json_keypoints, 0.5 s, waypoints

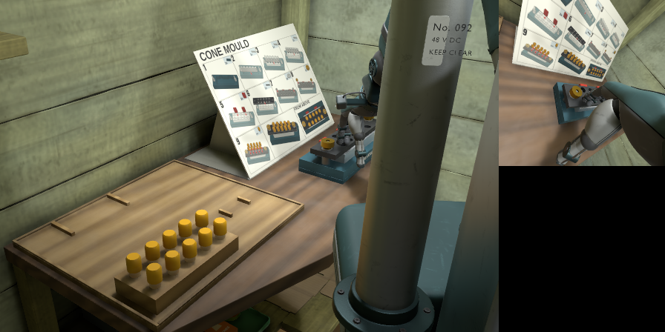R 548 138 87, 0 0 -100, 97 24 0, 96, tips 15 -12 123, 21 105 124, 4 105 126. Base. Camera -421 262 515, 89 8 -44, 10 -100 1
{"arm": {"points": [548.3, 137.9, 206.9, 491.9, 124.0, 86.9, 604.5, 152.1, 86.9], "thumb": [14.7, -11.8, 122.8], "index": [20.8, 105.3, 124.3], "middle": [4.2, 104.6, 125.6]}, "base": [0.0, 0.0, 0.000]}

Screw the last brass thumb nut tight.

{"arm": {"points": [551.7, 151.9, 230.2, 521.5, 133.4, 110.0, 589.3, 157.3, 110.8], "thumb": [15.0, 18.1, 124.7], "index": [20.7, 80.7, 125.5], "middle": [4.2, 81.2, 125.3]}, "base": [0.1, 0.0, 0.000]}
